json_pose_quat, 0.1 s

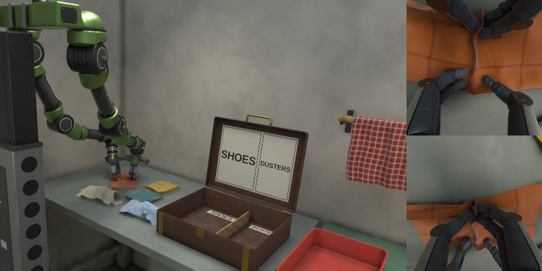R 585 67 798, -10 10 -99, -76 -65 1, 1, tips 0 -8 146, 12 12 146, -12 7 148. L 527 134 798, 11 -13 -99, -76 -65 0, 27, tips 0 23 143, 12 -21 145, -12 -21 144. Base. Camera -780 -1379 1532, 80 56 -23, 58 -81 5
{"right": {"position": [0.585, 0.067, 0.798], "rotation": [0.022, -0.907, 0.415, 0.066], "gripper": 0.001, "thumb": [0.000, -0.008, 0.146], "index": [0.012, 0.012, 0.146], "middle": [-0.012, 0.007, 0.148]}, "left": {"position": [0.527, 0.134, 0.798], "rotation": [0.034, 0.906, -0.415, 0.079], "gripper": 0.027, "thumb": [0.000, 0.023, 0.143], "index": [0.012, -0.021, 0.145], "middle": [-0.012, -0.021, 0.144]}, "base": [0.000, 0.000, 0.000]}

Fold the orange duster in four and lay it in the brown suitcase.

{"right": {"position": [0.584, 0.066, 0.795], "rotation": [0.022, -0.907, 0.415, 0.067], "gripper": 0.000, "thumb": [0.000, 0.007, 0.139], "index": [0.012, 0.004, 0.143], "middle": [-0.012, -0.008, 0.141]}, "left": {"position": [0.526, 0.134, 0.796], "rotation": [0.036, 0.906, -0.414, 0.078], "gripper": 0.045, "thumb": [0.000, 0.031, 0.146], "index": [0.012, -0.030, 0.146], "middle": [-0.012, -0.033, 0.147]}}
